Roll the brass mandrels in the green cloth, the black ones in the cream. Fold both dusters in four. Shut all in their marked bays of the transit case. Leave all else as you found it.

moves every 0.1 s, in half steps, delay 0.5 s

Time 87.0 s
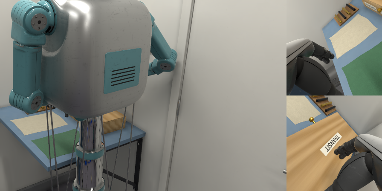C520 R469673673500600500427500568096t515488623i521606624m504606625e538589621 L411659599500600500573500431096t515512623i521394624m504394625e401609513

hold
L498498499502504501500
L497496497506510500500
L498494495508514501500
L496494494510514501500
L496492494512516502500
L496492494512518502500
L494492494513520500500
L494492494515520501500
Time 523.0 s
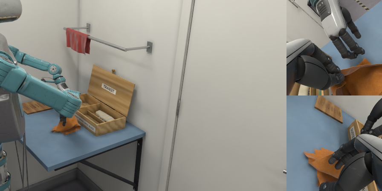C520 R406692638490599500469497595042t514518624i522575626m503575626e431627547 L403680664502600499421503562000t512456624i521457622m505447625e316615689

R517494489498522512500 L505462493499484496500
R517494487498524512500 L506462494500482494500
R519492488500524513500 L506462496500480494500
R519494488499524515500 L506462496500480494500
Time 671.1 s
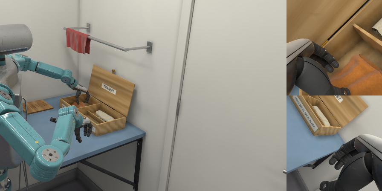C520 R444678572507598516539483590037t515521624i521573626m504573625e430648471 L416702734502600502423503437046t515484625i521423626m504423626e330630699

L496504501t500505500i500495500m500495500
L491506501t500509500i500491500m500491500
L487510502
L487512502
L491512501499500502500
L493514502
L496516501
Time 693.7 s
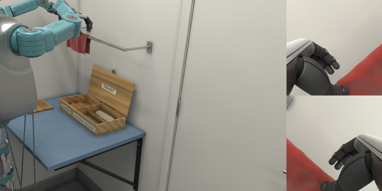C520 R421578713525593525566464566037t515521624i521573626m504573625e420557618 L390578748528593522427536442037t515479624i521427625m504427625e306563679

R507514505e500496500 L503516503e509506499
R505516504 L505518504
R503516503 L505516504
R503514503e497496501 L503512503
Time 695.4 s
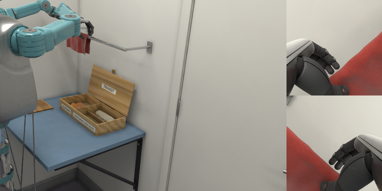C520 R423584714525594524567465566037t515521624i521573626m504573625e420556617 L392584750527594521427534441037t515479624i521427625m504427625e310565679

Rt500504500i500494500m500495500 Lt499496500i500505500m500505500
Rt500504500i500494500m500495500 Lt500496500i500505500m500505500
Rt500504500i500493499m500495500 Lt500495500i500505500m500505500
R500502500t500505500i500492499m500495500 Lt500494500i500506500m500506500
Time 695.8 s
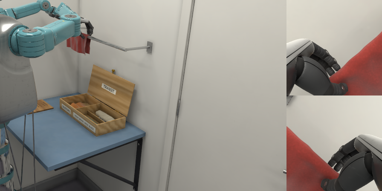C520 R423584714525594524567465566026t515526624i521566626m504567625e420556617 L392584750527594521427534441026t516474624i521433625m504433625e310565679

Rt500506500i500496499m500494500 Lt500498499i500507499m500506499
Rt500502499m500493499 Li500508499m500505499
Rt500505499i499493498m500497499 Lt501489498i499507498m500505498
Rt501511497i499489497m501495497 Lt501483496i499510497m500506497
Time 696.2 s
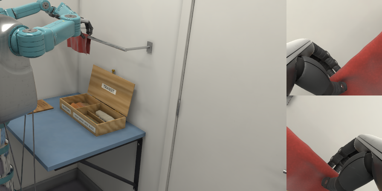C520 R423584714525594524567465566018t515528625i521561627m504561626e420556617 L392584750527594521427534441019t515472625i521438626m504438626e309565679

Rt501518496i499486496m501493497 Lt502477494i499512495m501508496
Rt502521494i499484494m501492496
R498502499
hold
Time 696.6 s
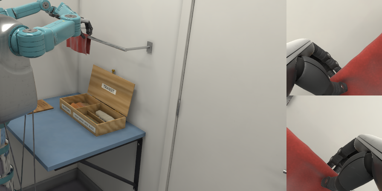C520 R423584715525594524567465566017t515527625i522560627m504559627e420556617 L392584750527594521427535441018t515474625i522440627m504440627e310565679

hold
hold
hold
hold
hold
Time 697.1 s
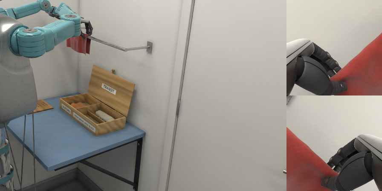C520 R423584714525594524567465566015t515529625i522559627m504559626e420556617 L392584750527594521427534441017t515472625i522440626m505440626e310565679

L500502500
R496500499
R496498499 L498500499
L499498497
R494496498
R494494498 L497496497
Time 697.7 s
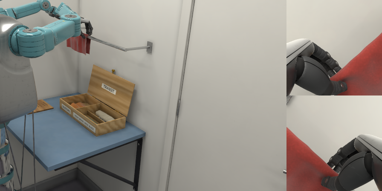C520 R423584714525594524567465566015t515529625i523559627m505559626e420556617 L392584750527594521427534441017t515472625i522440626m505440626e310565679

R494492498 L497494497
R495492496500500500500 L497492497
R495490496
R493490495 L497490497
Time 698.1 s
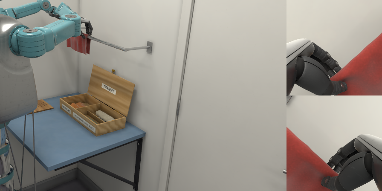C520 R423584714525594524567466566015t515529625i523559626m505559626e420556617 L392584750527594521427534441017t515472625i522440626m505440626e309565679

R493488495 L495488496
R493488495
R493488495 L495488496
R493490495 L495490496
R497496497t501517495i498486495 L499498497m500505498
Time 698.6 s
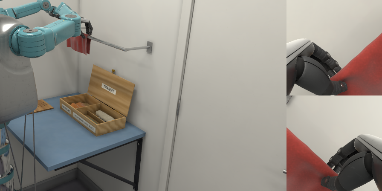C520 R423584715524594524567466566015t516528625i522559626m505559626e420556617 L392584750527594521427534441017t515472625i522440626m505440626e309565679

Rt500506498i499493498m500498499 L503506503t501490496
R503508503t500507498i499493498
R502506501t501508497i499492497m500497499 L499504502
Rt501510497i499491497 L499504502m500502500
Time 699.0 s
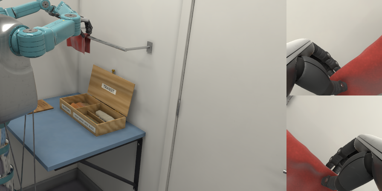C520 R423582714525594524567465566012t516531625i522558626m505558626e420555617 L391582749527594521427535441012t516470625i521442625m505442625e309564679

R501504503m500496499 L501502503t501490496i499506498
Rt501511496 L499502502
R502504501i498490496m500496499 L500502500t501489497
Rt501512496 Li500507498m500502499
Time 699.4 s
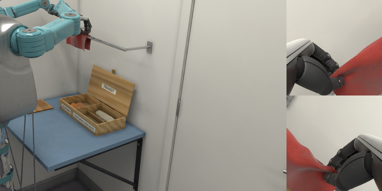C520 R422581713525594525567465566000t516538623i522552625m505555624e420554617 L391581749527594521427535441000t516461623i521447624m505446623e308564679

R502502501 L499500502
Lt501489496i500508497m500503499
R502502501m500496498 Lt501488496
L500500500m500503499
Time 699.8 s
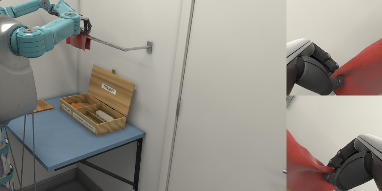C520 R422580713525594524567465566000t516538623i522552625m504554624e420554617 L391581749527594521427535441000t516461623i521447624m505446624e308563679

R500500500 Li499508497
L500500500m500503499
Ri500489496 L500498500
R500500500 Li499509497
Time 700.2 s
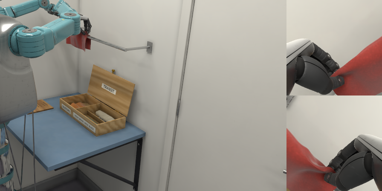C520 R422580713524594524567466566000t515538623i520552625m504553625e420554617 L390580749527594521427534441000t516461623i521447624m505447624e308563679

R500498500t502513496 L500498500m500503499
L500498500
R500498500
L500498500t501487495i499509496
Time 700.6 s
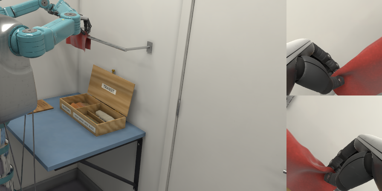C520 R422580713525594524567466566000t515538623i520552625m504553624e420554617 L390580749527594521427534441000t516461623i521446625m505447624e308563679

hold
Lm500503498
hold
Lm500503499
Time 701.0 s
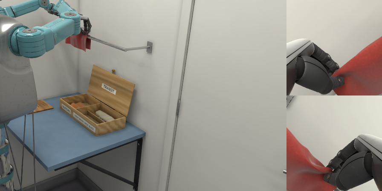C520 R422580713525594524567466566000t515537624i521551625m504553624e420554617 L390580749527594521427534441000t516461624i521447625m505448624e308563679

Lm500503499
hold
hold
hold
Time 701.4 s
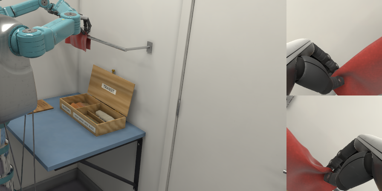C520 R422580713525594524567466566000t515537624i521551625m504553624e420554617 L390580749527594521427534441000t515461623i520447625m504448624e308563679

R498492499501500498500t502516494i499487495m500495498 L499492497503500499500t502484494i500511496m500504498
R495482496503500497500t502520492i499485493m500493497 L498482495t502480492i500514495m500505498
R494476494503500497500t502521491i498484493 L494478494503500497500i499514494m500506497
R494476492503500497500t502522491m501493497 L493476491504500495500t502480492
R493478491503500497500i493488495 L493478489504500495500t502480492i498514494
R491480488504500495500 L491480488504500495500
R491480484506498494500 L491480484504500495500
R491480482506498496500t505520492i496485493m500493497 L490480481505500493500t503480491i499515493
